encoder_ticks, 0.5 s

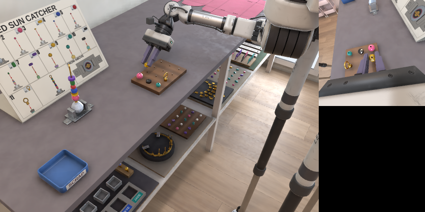R joints 101 64 -87 92 -70 81 -76, 637 -270 66, 33 67 -66, 89 -45 0, 18. Torso joints 663. Camera 448 711 696, 10 -75 -65, -99 -16 3
3195,2772,1061,3097,1255,2965,1186,18,663

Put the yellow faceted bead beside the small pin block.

3195,2768,1055,3091,1250,2963,1178,0,663
